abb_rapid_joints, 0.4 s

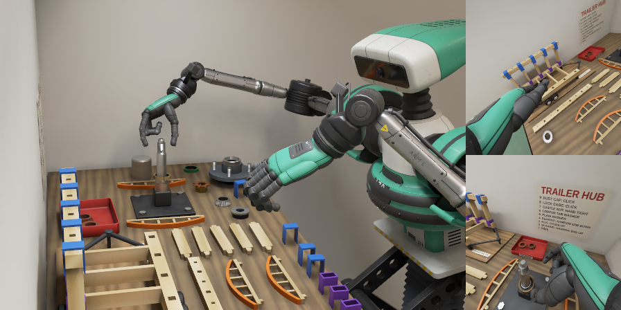R joints 80 84 -54 86 113 -62 11, 555 -424 1026, 6 53 -85, 100 -5 3, 38, tips 15 10 125, 15 83 125, 6 44 74, -10 40 66, -21 39 60. L joints 83 73 -35 112 96 -88 29, 471 262 1114, -7 -26 -96, -97 25 0, 0, tips 64 -96 80, 23 -80 105, 5 -84 111, -13 -78 106, -31 -69 91. Torso joints 191. Base. Camera 872 1248 1541, -28 -91 -31, -96 29 2
T_ROB_R: MoveAbsJ [79.6,84.3,-54.5,86.1,112.5,-61.8,11.1], vmax, fine, tool0;
T_ROB_R: g_MoveTo 37.8;
T_ROB_R: Set_thumb [14.8,10.4,124.6];
T_ROB_R: Set_index [14.7,82.8,125.4];
T_ROB_R: Set_middle [6.4,43.7,73.9];
T_ROB_R: Set_ring [-10.0,40.3,65.8];
T_ROB_R: Set_little [-21.5,39.3,59.7];
T_ROB_L: MoveAbsJ [82.9,72.7,-34.7,111.6,96.5,-87.8,29.1], vmax, fine, tool0;
T_ROB_L: g_MoveTo 0.0;
T_ROB_L: Set_thumb [64.2,-95.8,79.8];
T_ROB_L: Set_index [23.0,-80.3,104.7];
T_ROB_L: Set_middle [4.5,-84.4,111.3];
T_ROB_L: Set_ring [-13.3,-78.3,105.7];
T_ROB_L: Set_little [-31.2,-68.8,91.2];
Set_torso [191.3];
Set_base [0.0,0.0,0.0];

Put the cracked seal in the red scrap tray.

T_ROB_R: MoveAbsJ [73.7,86.1,-57.5,92.9,113.2,-50.8,11.2], vmax, fine, tool0;
T_ROB_R: Set_thumb [14.9,10.1,124.6];
T_ROB_R: Set_middle [6.4,43.7,74.0];
T_ROB_R: Set_ring [-10.1,40.3,65.8];
T_ROB_R: Set_little [-21.2,39.3,59.8];
T_ROB_L: Set_index [23.0,-80.2,104.6];
T_ROB_L: Set_middle [4.5,-84.6,111.3];
T_ROB_L: Set_ring [-13.3,-77.9,105.8];
Set_base [0.0,0.2,0.0];
